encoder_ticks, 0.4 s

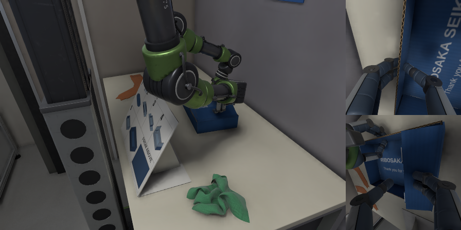R joints -28 4 67 83 -53 76, 432 134 116, 8 54 -84, -5 -84 -54, 38, tips 0 -29 146, 12 27 147, -12 26 147. L joints 3 24 41 -3 -93 -8, 538 246 44, 21 -3 -98, -97 8 -21, 0, tips 0 6 145, 12 -8 146, -12 -8 147. Torso joints 842. Base. Camera 0 -667 625, 23 81 -53, 95 -30 -4
1728,2091,2812,2988,1442,2912,38,0,-29,146,12,27,147,-12,26,147,2085,2319,2516,2014,996,1962,0,0,6,145,12,-8,146,-12,-8,147,842,0,0,2048

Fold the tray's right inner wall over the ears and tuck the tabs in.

1728,2093,2807,2993,1443,2906,24,0,-21,146,12,19,147,-12,19,147,2086,2325,2494,2014,1008,1963,0,0,-6,141,12,6,139,-12,10,138,841,0,0,2048
